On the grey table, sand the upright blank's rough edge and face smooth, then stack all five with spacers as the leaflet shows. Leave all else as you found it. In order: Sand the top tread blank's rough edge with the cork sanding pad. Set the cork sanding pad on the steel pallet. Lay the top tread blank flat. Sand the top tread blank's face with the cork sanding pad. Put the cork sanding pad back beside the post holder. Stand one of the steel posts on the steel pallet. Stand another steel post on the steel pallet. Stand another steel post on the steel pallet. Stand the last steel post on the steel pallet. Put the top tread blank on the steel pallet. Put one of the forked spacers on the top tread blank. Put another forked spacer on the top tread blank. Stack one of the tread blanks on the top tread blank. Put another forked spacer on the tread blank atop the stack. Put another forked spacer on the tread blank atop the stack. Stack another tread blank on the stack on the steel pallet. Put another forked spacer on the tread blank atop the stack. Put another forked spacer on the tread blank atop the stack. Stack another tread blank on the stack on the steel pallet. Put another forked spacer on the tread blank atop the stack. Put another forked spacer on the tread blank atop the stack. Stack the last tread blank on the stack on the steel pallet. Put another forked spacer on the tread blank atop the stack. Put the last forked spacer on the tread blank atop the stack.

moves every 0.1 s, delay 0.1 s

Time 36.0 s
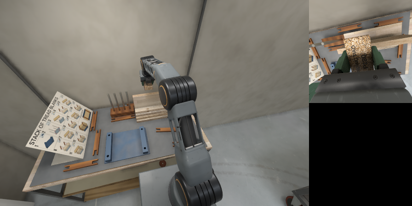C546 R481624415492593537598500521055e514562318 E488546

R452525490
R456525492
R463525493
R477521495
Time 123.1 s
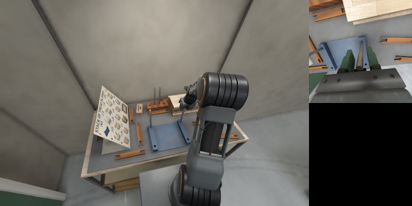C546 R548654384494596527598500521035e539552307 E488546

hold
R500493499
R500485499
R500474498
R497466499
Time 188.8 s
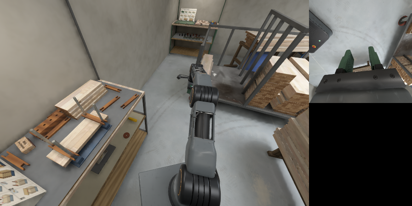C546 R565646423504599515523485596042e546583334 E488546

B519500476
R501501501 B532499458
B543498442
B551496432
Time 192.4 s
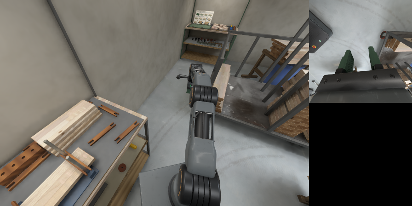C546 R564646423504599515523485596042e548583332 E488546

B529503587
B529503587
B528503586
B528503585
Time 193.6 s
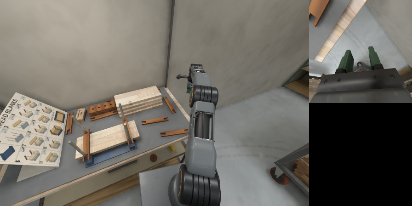C546 R564646423504599515523485596042e547583333 E488546

B516502547
B514502540
B511501533
B508501527
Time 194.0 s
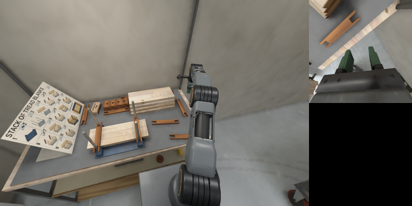C546 R564646423504599515523485596042e547583334 E488546

B506501521
R501500500 B504501514
R502500500 B502501507
hold
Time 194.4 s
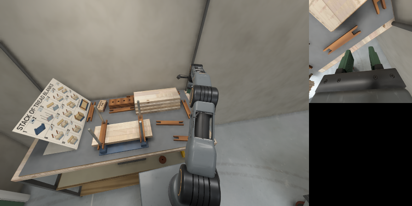C546 R565646423504599515523485596042e546583334 E488546

hold
hold
R494500501500499500472 B500500500
R486500501500498500500
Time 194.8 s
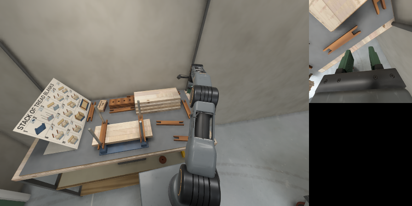C546 R565646423504599515523485596042e546583335 E488546

R472501502500496500500
R461501503500493500500
R453502504500491500500
R450502504500489500500
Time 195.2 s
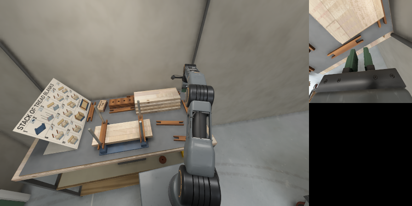C546 R552647425502599515516485598014e541582335 E488546

R449502503500489500500
R448502503500489500500
R449503503500490500500
R449503503500491500500
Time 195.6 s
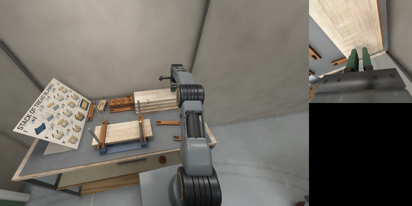C546 R530648426500599515500485599014e532582335 E488546

R449503503500491501500
R449504503500491501500
R454506503500492500500
R461508502500494500500
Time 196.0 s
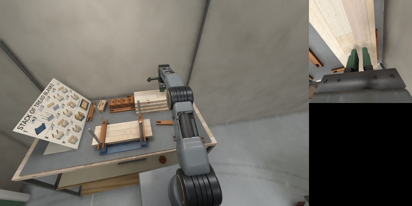C546 R508649427498599515487485598014e522586337 E488546

R476511501
R490512501501498501500
R498508501
R500502500500500500500
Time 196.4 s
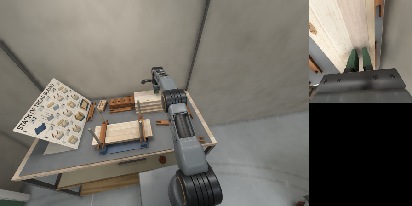C546 R500654428497599515482484597014e517591338 E488546

hold
hold
hold
R500501500
R500503500
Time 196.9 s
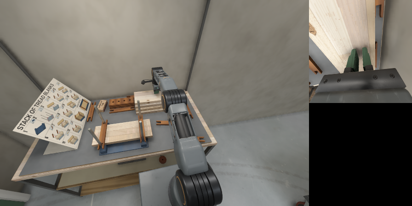C546 R500654428497599515482484597014e517591338 E488546

R500505500
R500506500
R500506500
R500506500
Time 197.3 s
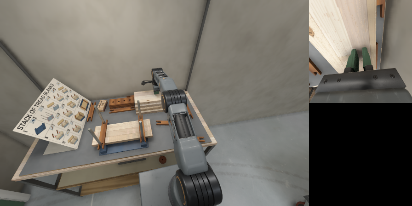C546 R500655428497599516482484597014e517592339 E488546

R500507500
hold
R501507497
R502507492
R503507483
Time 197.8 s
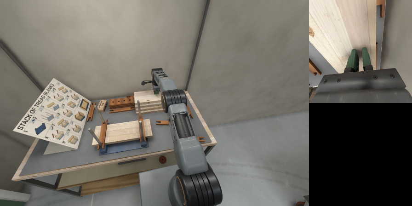C546 R500655428497599516482484597013e517591338 E488546

R505507473
R505507471
R504507475
R503507485
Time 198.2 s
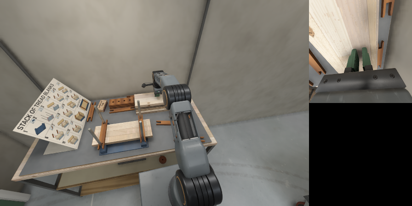C546 R501656420497599517482483597013e518579333 E488546

R502507492
hold
hold
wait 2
R500497498499500500500
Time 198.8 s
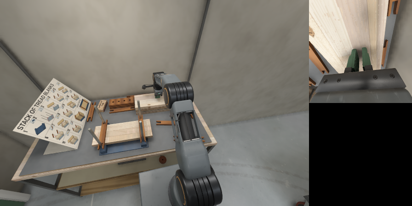C546 R502656416497599517482483597012e518576331 E488546

R501493497500500500540
R502488496506500501540
R503486493512500502500
R504485490518500503500
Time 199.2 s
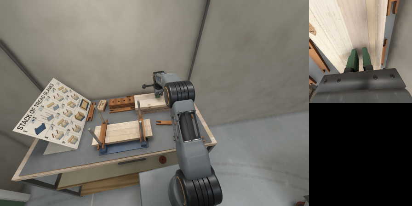C546 R502653415497598519482481597014e519573328 E488546

R505487487522500504500
R505489484525500505500
R505490482525500505500
R505492482521500504500
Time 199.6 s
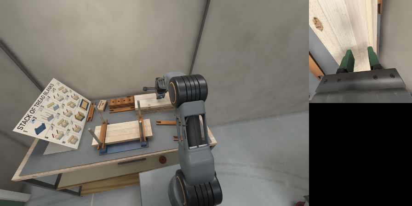C546 R504648410491587548484451586042e522559316 E488546

R505495484518500503500
R505499484518500503500
R504502483519500503500
R503505482520500503500
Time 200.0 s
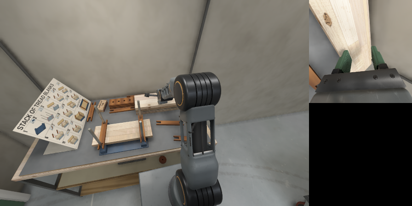C546 R506645402487569571488428568054e523552307 E488546

R503509483520500504500
R502513484520501504500
R501515485520501504500
R500517486521500503500
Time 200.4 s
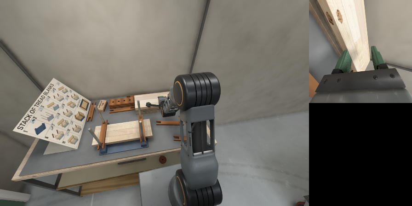C546 R507649395484545588492411544054e523553309 E488546

R499518488521500503500
R498520490521500504500
R498519492520500504500
R498514499514500503500
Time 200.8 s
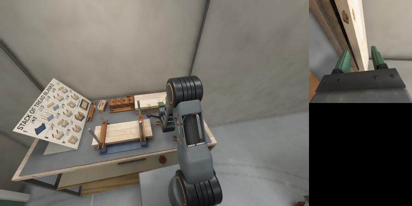C546 R507656389483516597497401516054e519566323 E488546

R498509505508500501500
R498504506504500500500
hold
hold
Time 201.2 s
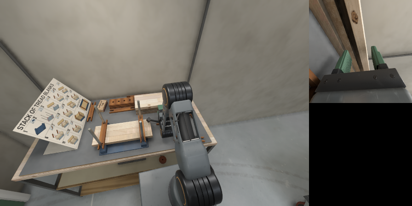C546 R506660390483502599499400502054e517576330 E488546

hold
hold
R499499505
R498499511
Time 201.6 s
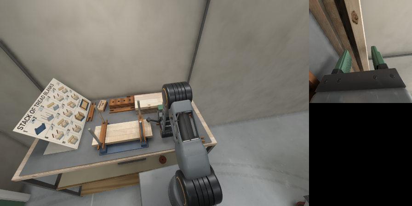C546 R506660390483502599499400501054e517576331 E488546

R497498516501499501500
R497498518
R498498516
R498499512
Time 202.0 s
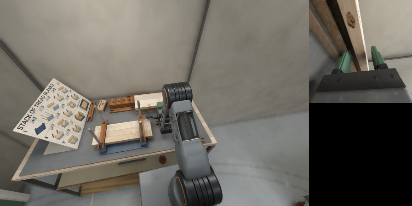C546 R505660397482500598500400500054e517577331 E488546

R498499507
hold
hold
R500500500501500500460
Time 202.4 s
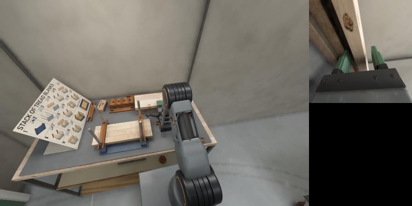C546 R504659400482500598500400501054e517577331 E488546

R500500500501500500460
R500500500500500500460
R501500500500500500460
R501500500500500500460
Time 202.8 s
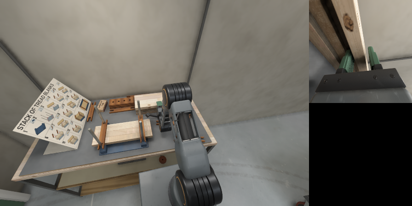C546 R504659400482500598500400500035e517577332 E488546

R500500500
hold
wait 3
R500494500
R499485499
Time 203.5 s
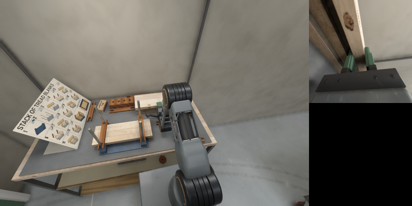C546 R505659400482500598500400500024e517577332 E488546

R497470497
R495457494
R490450489
R486448485
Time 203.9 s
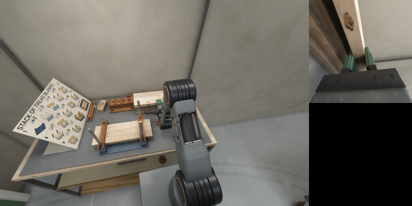C546 R503649398482502598500400502024e518568324 E488546

R482449481
R481452478
R479454476
R478456475
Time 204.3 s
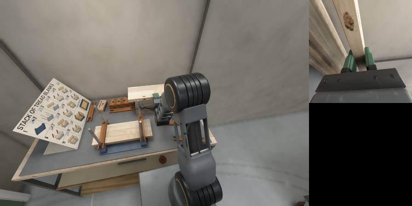C546 R497629390483502598500400502024e517552306 E488546

R476458472
R474461470
R471466467
R469473465
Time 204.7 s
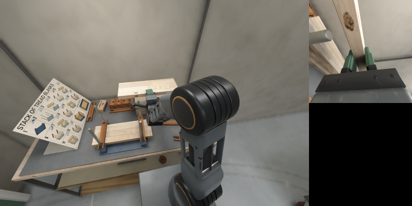C546 R487612378483502599500400502024e520543285 E488546

R467481462
R465488460502499500500
R464495460
R464501460
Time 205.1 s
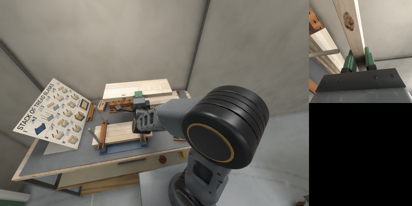C546 R473604362483502599500400502024e523541274 E488546

R464506461
R463509461
R465511463
R469511467
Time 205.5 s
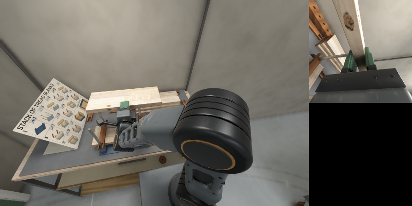C546 R458606345483502599500400502024e517541272 E488546

R479511478
R489511489
R496507497
R499502500
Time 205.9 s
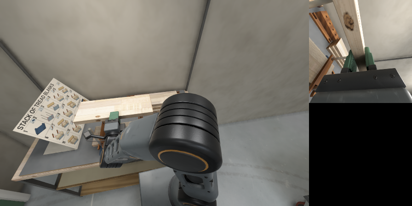C546 R449611335482502598500400502024e508544272 E488546

hold
R501499500502500500500
hold
R500498500503500500500
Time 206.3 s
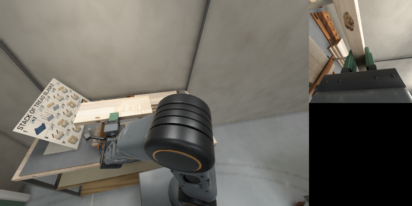C546 R449612335482501598500400501024e507544272 E488546

hold
hold
R500502499
R499507499502500501500
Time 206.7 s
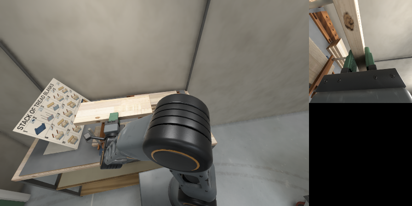C546 R449612335482500598500400500024e506544273 E488546

R499511499
R500513500502500500500
R501517500
R500523500
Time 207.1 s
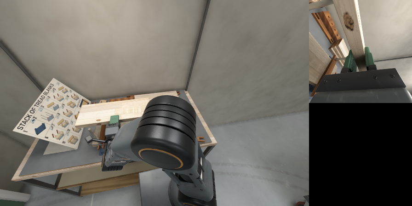C546 R449618335482499598500400499024e501546274 E488546

R500531500
R501537500
R501541500
R500541500
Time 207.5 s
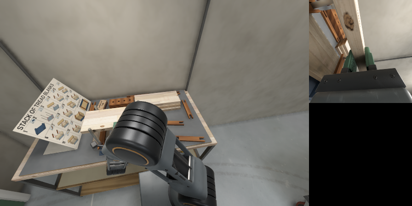C546 R449632335482499598501400499024e489553277 E488546

R500541499
R501539499
R501534500
R501527500500500499500
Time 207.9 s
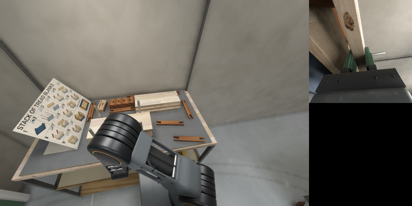C546 R449650335482499598500400499024e475566281 E488546

R501520500
R500512500500500500500
R500505500
hold
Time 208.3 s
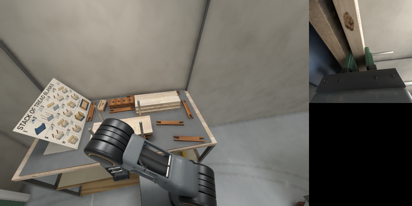C546 R448658335482500598500400500024e469574282 E488546

hold
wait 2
R501500500499500500510
R501500500499500500504
hold
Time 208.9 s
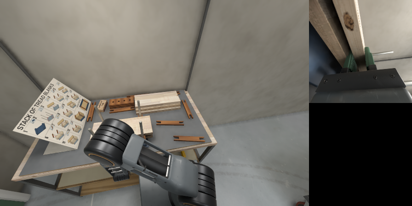C546 R448658335482500598500400501024e468574283 E488546

hold
hold
hold
hold
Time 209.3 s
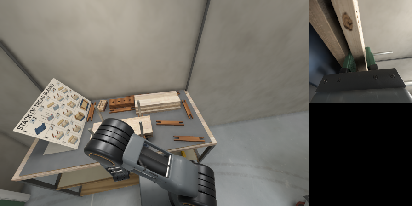C546 R449658335482500598500400500027e469574283 E488546

hold
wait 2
R502501490
R504501480
R504499471499499500500
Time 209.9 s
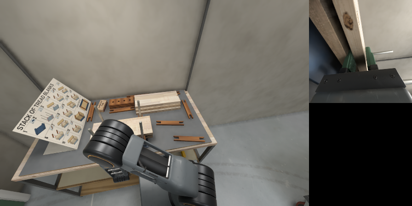C546 R449658332482501598500400501028e468574281 E488546

R502497471498499501524
R495490481492499505500
R487482493486498510500
R481472504480496513500
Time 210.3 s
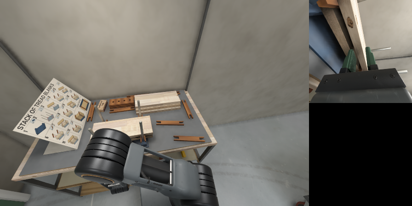C546 R448655323480508598505400509028e470570273 E488546

R479465509476494515500
R481458512476492516500
R486453513477491515500
R493450513480489513500
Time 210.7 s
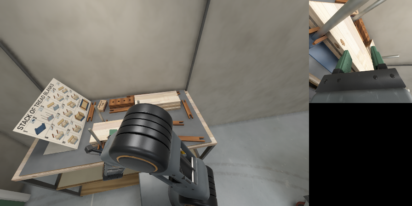C546 R440640326467533588523412542052e492551274 E488546

R501449513483487511500
R511451515487487508500
R521455516491487504500
R532463517494489500500
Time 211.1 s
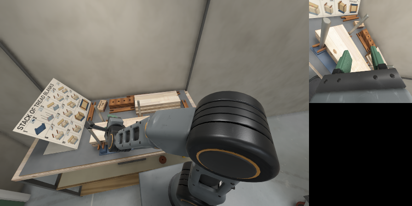C546 R442619332447545571525428564052e522540270 E488546

R540472519495491496500
R547485520496494491500
R551495520497497488500
R553505519496500487500
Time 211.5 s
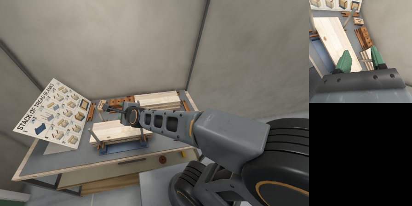C546 R460608340443554562511431571052e540541258 E488546

R553512519495502486500
R554518519494503485500
R554521517493504486500
R554524515491505486500
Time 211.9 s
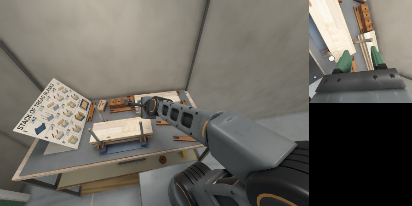C546 R483613347456569558498435576052e539542251 E488546

R553526512490506487500
R553528509490506487500
R552529506490506488500
R551531504489506489500
